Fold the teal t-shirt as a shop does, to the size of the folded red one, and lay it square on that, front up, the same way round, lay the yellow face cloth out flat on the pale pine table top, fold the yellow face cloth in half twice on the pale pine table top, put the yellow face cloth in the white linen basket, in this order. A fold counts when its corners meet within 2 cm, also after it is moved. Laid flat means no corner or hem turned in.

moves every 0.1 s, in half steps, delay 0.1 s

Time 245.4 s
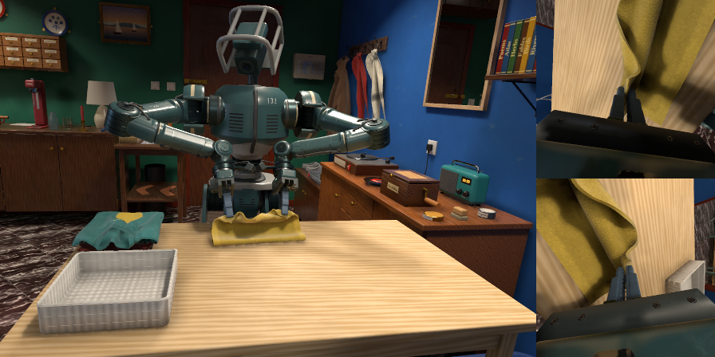C514 R478593493521580444510441420004e397526503 L518592502505580440476560577006e588530531

R509480467495496507500e520462491 L508482466500504491500e500470496
R511484466493496508500e514476492 L508488466500506491500e500480496
R508492466494494510500e521474493 L508494466499506489500e493470495
R508498466494494510500e526464493 L509498467498506488500e487464489
R510502465494494510500e526474493 L511502466499506489500e489472492
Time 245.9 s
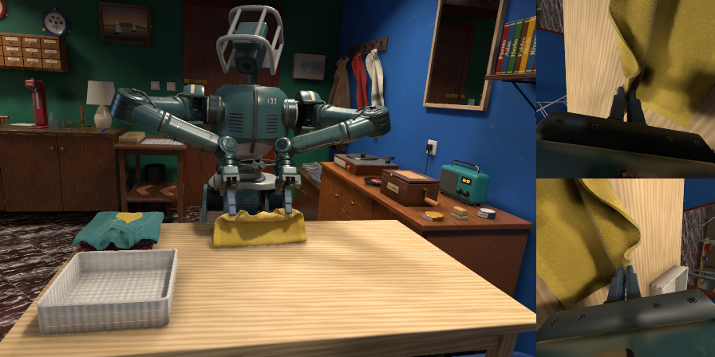C514 R480589482517578440520438424004e404514500 L521588492510578438487562577006e585518528

R511504466494492510500e519486494 L511506466499506489500
R509506467494492510500 L509508467499506489500
R509508470496494509500 L509510470500506491500e487486493
R506510474497496506500 L506510474500506491500e486478492
R505510481496496505500e517490497 L504510479e483484491
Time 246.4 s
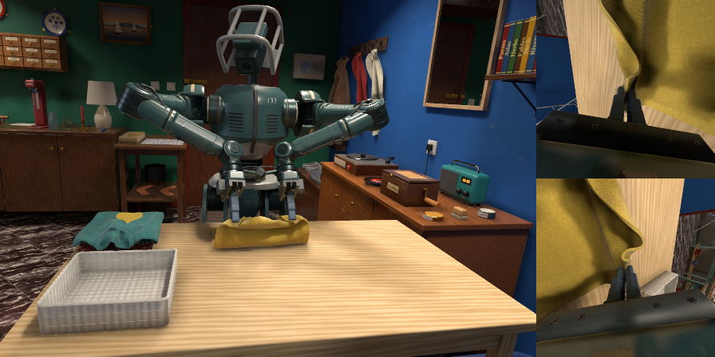C514 R483591474515577438529437428004e409513499 L523590483513577437497564577006e582514526

R504506486497496504500e517484497 L504506486500502496500
R502502492e518484499 L503504494
R500502496499500503500 L501502497
hold
hold
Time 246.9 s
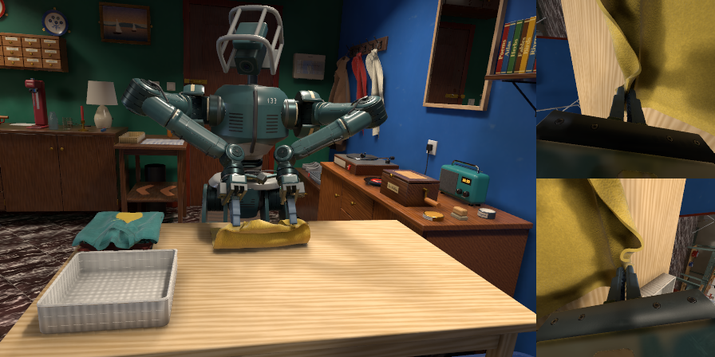C514 R483592472514577437531436429004e413510499 L524591481514576437499564577006e580513526

hold
hold
hold
R499500503
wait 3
L501500502499502498500
R498500501498498501500
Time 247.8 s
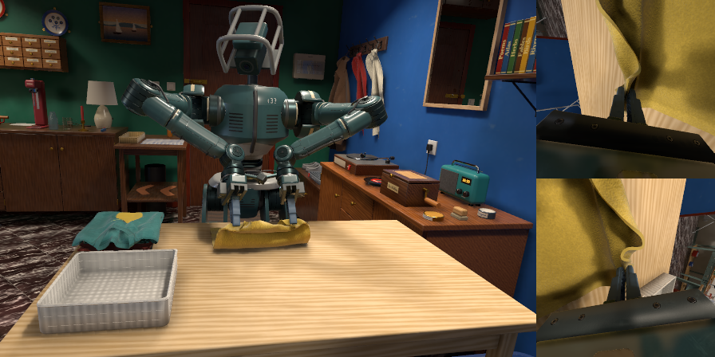C514 R483592472514577437531436429004e413510499 L524591481514576437499564577006e580513526

R497498504499496503500 L500498504501504497500
R498498505498494505500 L499498507502504495500
R498498508498492505500 L498498508502506495500
R497498511498492508500 L497498511501508493500
R496498514496490509500 L499498514501510493500
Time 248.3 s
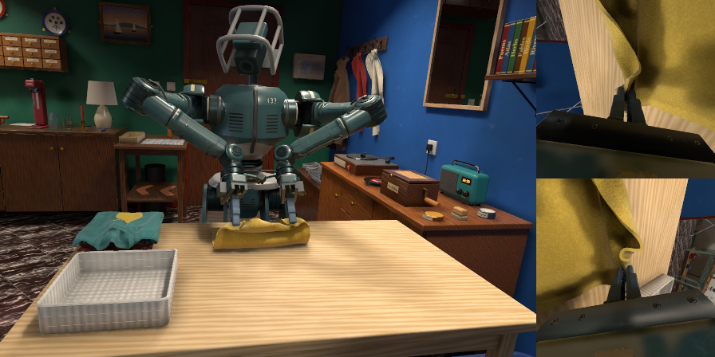C514 R483592474514576437537437432004e413508499 L523590483514576437505563577006e580511526

R495500516496488509500 L498498517501512490500
R494500517497488511500 L496498518501512490500
R494498517497488511500 L495498519501512490500
R495500516497488511500e512482500 L496500518501512490500
R495500516497488511500e514478501 L496500518501512490500
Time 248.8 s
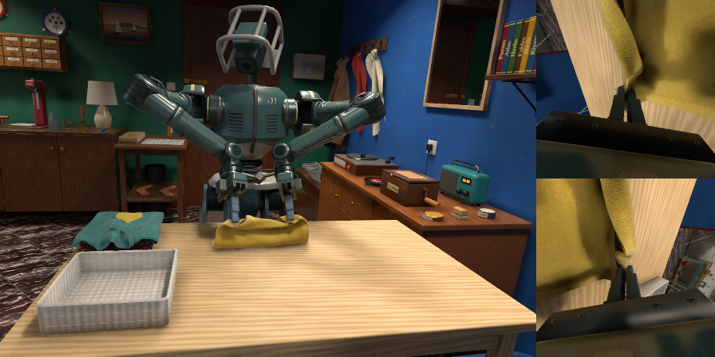C514 R482592478514576436548438438004e413507499 L522590487514576436518562577006e578510525

R494500517497488511500e517478502 L496500518501512490500
R495500519497488511500e517482502 L497500520500512488500
R495504519496488509500e516488500 L496502521500512488500
R493506520494490510500 L496506521499510489500e474486490
R492508518494490510500 L496508521499510489500e471484489
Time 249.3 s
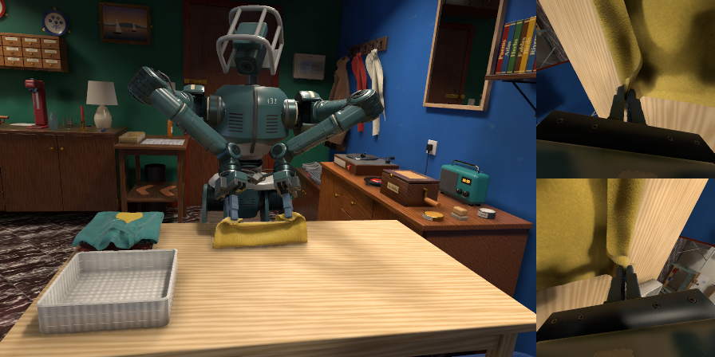C514 R480592483515575435560441446004e418502499 L521590492514575435533558574006e576508524

R493512520494488510500 L496512521499512489500e466490489
R493516520494488510500 L496516521499512489500
R493518520494488510500 L497516523500510488500
R491520521494490510500 L497520523501510490500
R492522523496490509500 L495522524501510490500
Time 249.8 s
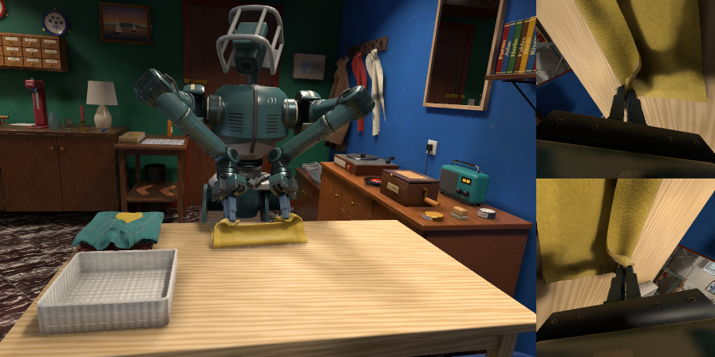C514 R478596489515572433572445457004e423504498 L520594499515572433547555569006e566507520

R493524520498492508500 L497524523500508491500
R494526517498494508500 L497524520501506493500
R493524513498494508500 L498524517502506495500
R494520510498494505500 L500518512500504496500e480506493
R495512507 L499514507501502497500e474494494
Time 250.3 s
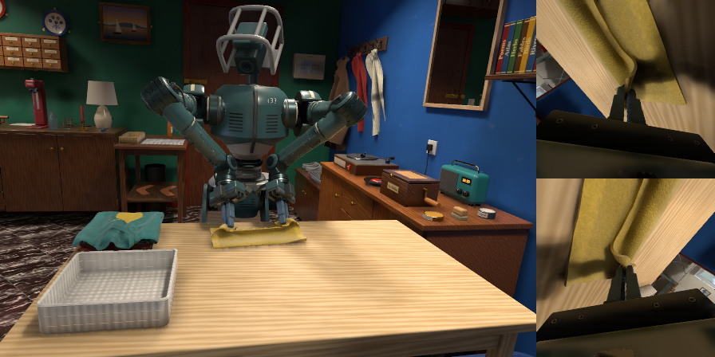C514 R476602494515572432578449464004e427509497 L519601504515572432556551566006e560512518

R496508505499500503500 L498508505501502497500e479492496
L502504503e487494498
R500502500501500502500
hold
hold
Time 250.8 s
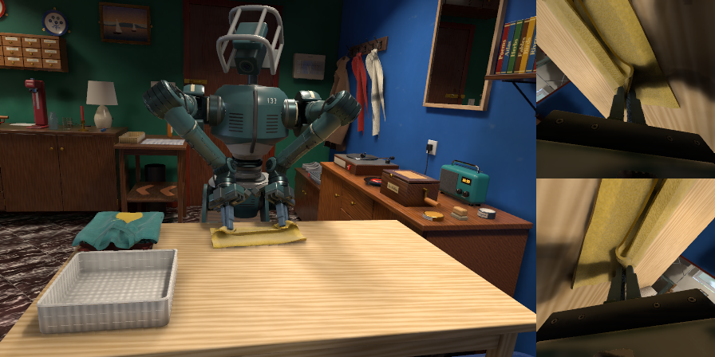C514 R476604495515572432579450465004e428510497 L518602505515572432557550565006e557511517

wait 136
R497500504500502500500 L499500503501498502500
R497500506501502497500 L498498505501496502500
R495500507501504497500 L498498505501494502500
R494498506501504497531 L498500505500494504528
R496496505501504497500 L498498505
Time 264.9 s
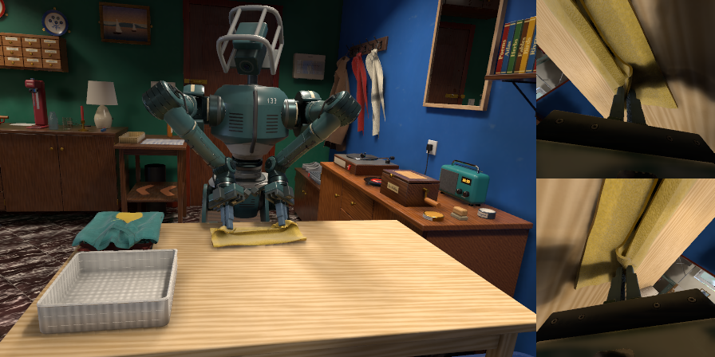C514 R475604496515572432577449463004e427511497 L518602506515572432554551567007e557511517

R497496504501504497500 L500496504499498503500
hold
hold
hold
hold
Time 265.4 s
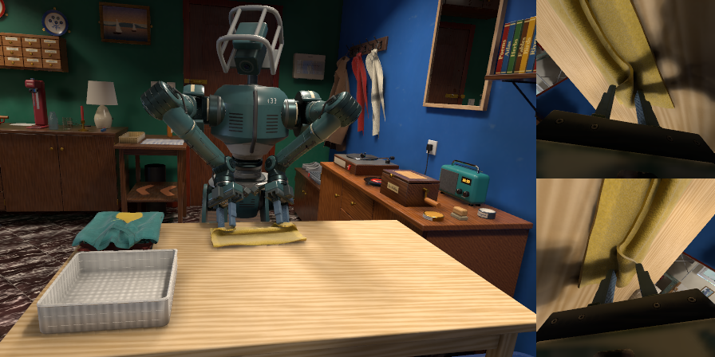C514 R475603497515572432576448461035e427511497 L518602506515572432553552567034e558511517

L499500503501498502500
R499500503503502498500 L500500504502496503500
R496500505506506494500 L503500505504494507500
R492500507508508493500 L503500510507492508500
R487500510512512493500 L505500513509488511500
R483500510517516493500 L509500516511486515500
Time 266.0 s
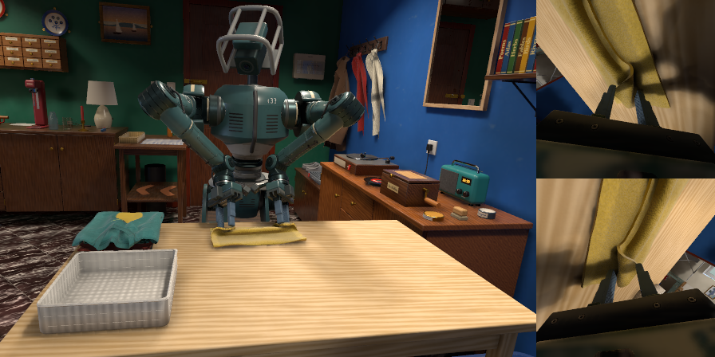C514 R474603498514575435572447454035e423511497 L518602508514576436546552572034e561511518

R478502510520518491500 L514502522513482516500
R473504513522520490500 L516502525516480516500
R471504514523520487500 L516502525517478518500
R473502513521522488500 L517502527517476518500
R472502516520524491500 L516502528516476516500
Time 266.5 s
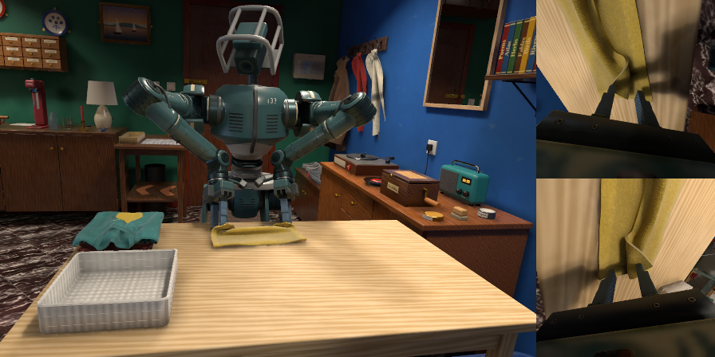C514 R467604501511584448558452435035e412509499 L522602514512585448526548584034e571511522

R472502516520526491500 L516502528514474517500
R471502514520526491500 L517500527513474516500
R473500513520526491500 L518500524515474515500
R477500508518526492500 L517500518515474515500
R479500503517528493500 L517500514512472514500
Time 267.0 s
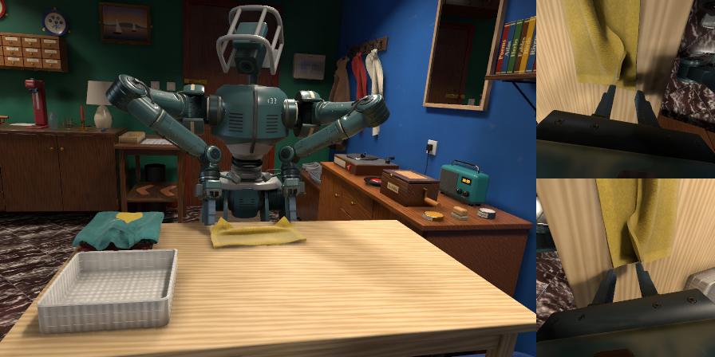C514 R459604505508593464533463413035e397507504 L527603522508593465494536593034e586512529

R478496498515528494500 L517496509510470510500
R480490497513530495500 L516490507509470509500
R483486498510530494500 L516484505508470510500
R485480497510530494500 L516480505508468510500
R484474495512532493500 L516476505509468509500
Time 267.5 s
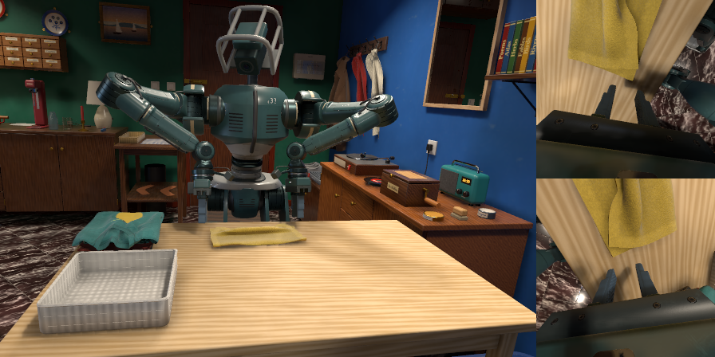C514 R454602505505596473508473404035e391506508 L531601524507596474467526591034e593511535

R484472495510532494500 L514472504509470509500
R488474495509526495500e470500521 L513474502507474508500
R492476498510522497500e471510518 L511476503506478506500
R492480498508518498500e477506515 L508480502505482504500
R495482498505514497500 L507484501505484504500
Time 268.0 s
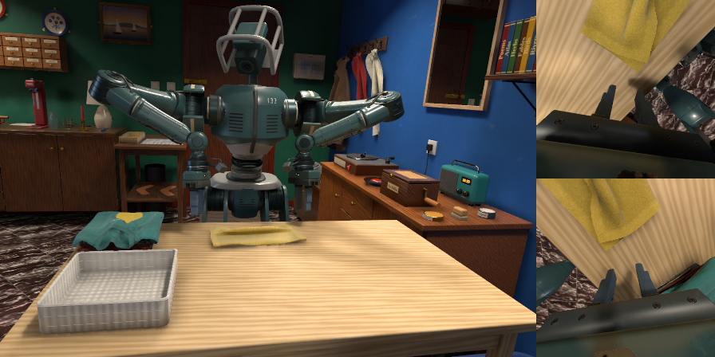C514 R451595503504598482481483403035e383505514 L535594525504598483442517580034e600508542

R497488499503510498500 L504488500502490503500
R497494499502506499500 L503492501501494502500
R497498499
hold
hold
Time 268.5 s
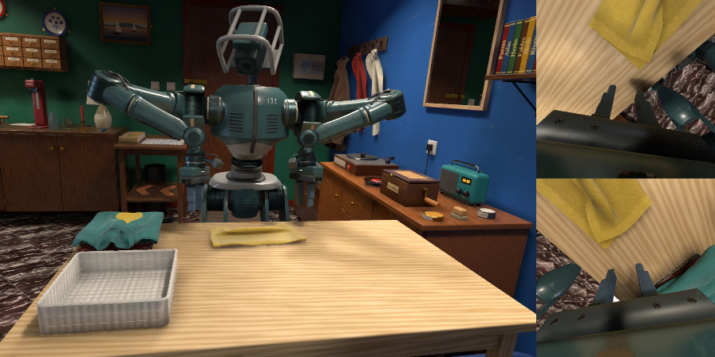C514 R450592503504599485473486405035e380505516 L536591525503599485435513575034e602506545

R502498499500502500500
R504496500503506501503
R508494498504512500500
R513492495504516500503
R520488496507522501500
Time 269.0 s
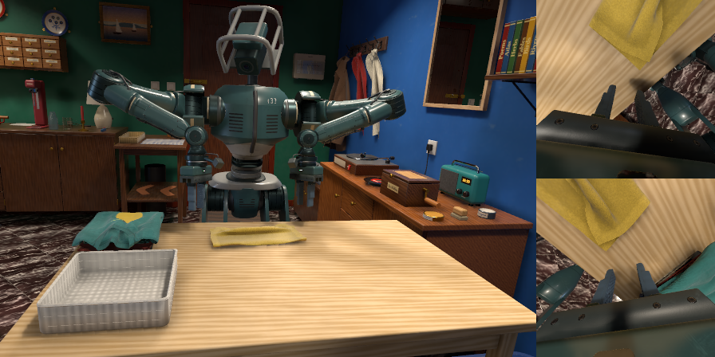C514 R451591502502599487465489407041e382504514 L536591525503599485435513575034e602506545

R527484494509526500504
R530484492509530500500
R534486490509530500504
R536488491509530500500
R540488489511532499504
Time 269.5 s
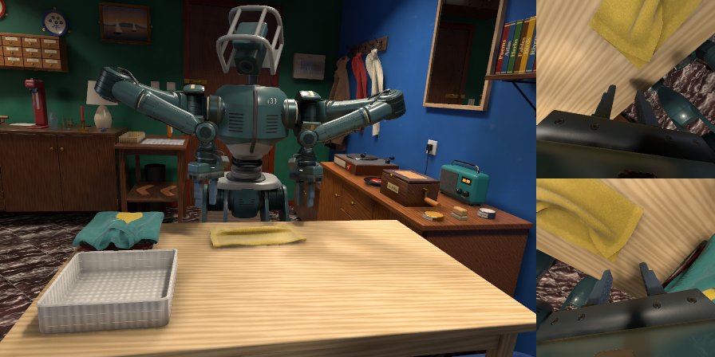C514 R459587501500600494443495418049e389502510 L536591525503599485435513575034e602506545

R542492488508532498500
R543496490504532500505e544494480
R547496490502532499500e548492480
R550496486502532499504e549494482
R554498486502534499500
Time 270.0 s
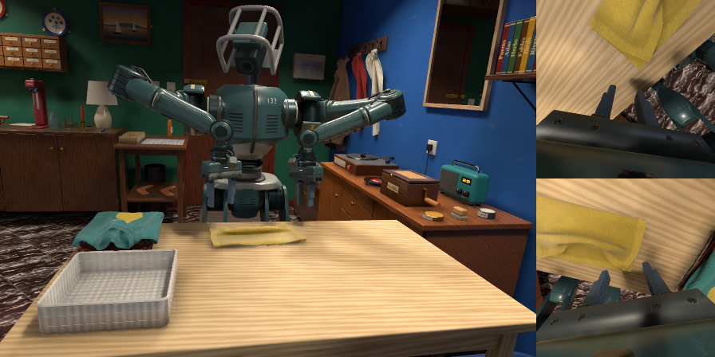C514 R471585498499600500421500439061e401501504 L536591525503599485435513575034e602506545

R558498486500534500505
R558496486499530498500
R557498487499528498500
R550500486500524500500
R540500489500520500503
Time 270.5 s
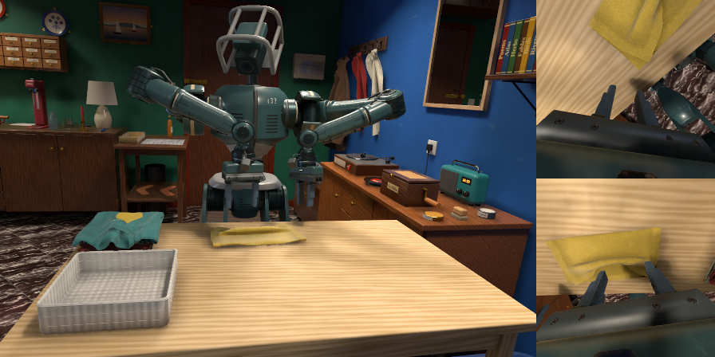C514 R488585493499600500406500467067e418501499 L536591525503599485435513575034e602506545

R527500494499514498500
R516500496499508498500
hold
hold
hold
R497500502500498500497 L497500499500498500500
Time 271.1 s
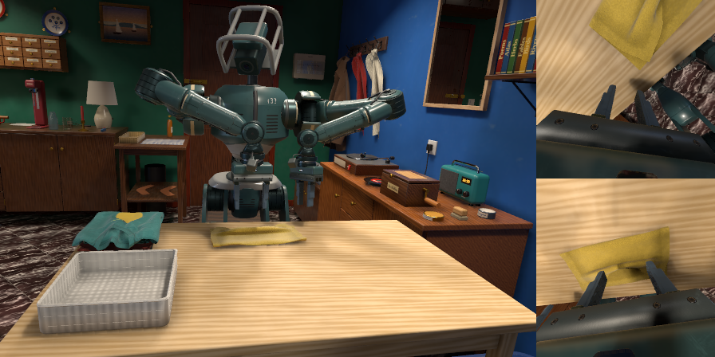C514 R492585492500600500404500474070e422502499 L536591525503599485435513575034e602506545

R491500505498498501489 L494500497501494502494
R482502508498496501500 L488502495504490503500
R472504511500494500487 L481502495504486503494
R463508516500492500500 L476502493505480504500
R460510518500490500483 L476504493507476505494
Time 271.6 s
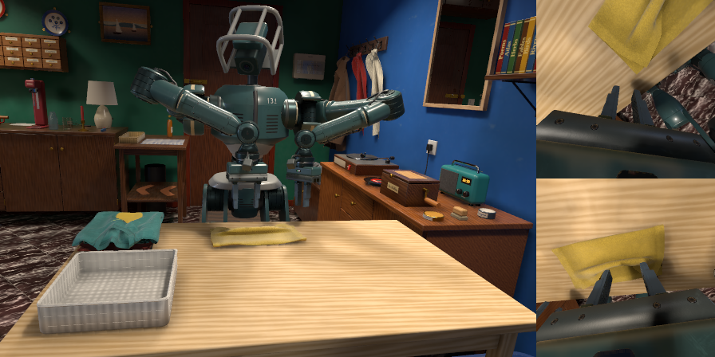C514 R486586495500600499405500469046e416502499 L532591524502599488426509567023e599507542

R462514519500488500500 L475506491507476505500
R464516518501488502484e472498507 L475508491506476506494
R465518519501490502500 L476508493506476506500
R467518518500490500489 L478508494506474506500
R469522518500490500500 L478510494506474503500
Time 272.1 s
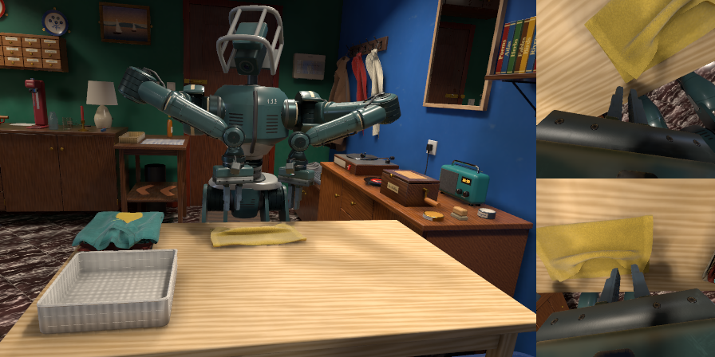C514 R477590500500600500408500460017e410502501 L526593522499600494414502551010e595510537

R470526517500490500495 L480514493504476500496
R473530517500490500500 L482518492503474498500
R475532516500492500494 L483522494503474498495
R478532514501492502500 L485522494503478498500
R485528511501494502500 L489518497503484498500
